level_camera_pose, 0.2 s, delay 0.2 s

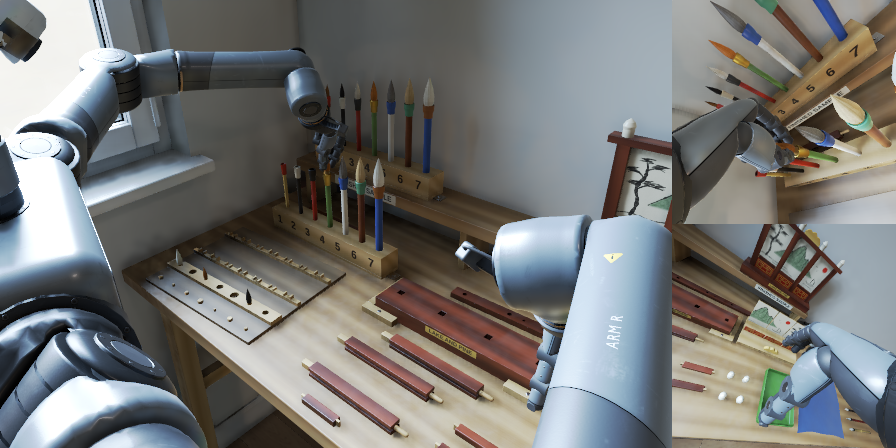R 239 448 439, 0 100 0, 87 0 50, 96, tips 17 -13 122, 29 106 123, 6 107 125, -18 107 121. L -43 491 1149, -20 97 15, -51 3 -86, 6, tips 16 -35 124, 24 -58 126, 6 -57 124, -14 -43 56. Base. Camera 711, -2 49 87, 100 5 0
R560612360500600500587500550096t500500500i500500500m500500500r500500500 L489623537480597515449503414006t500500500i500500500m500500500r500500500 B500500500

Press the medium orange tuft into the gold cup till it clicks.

L489625537480597515449503414000t507461479i498525488m500518491r500501501
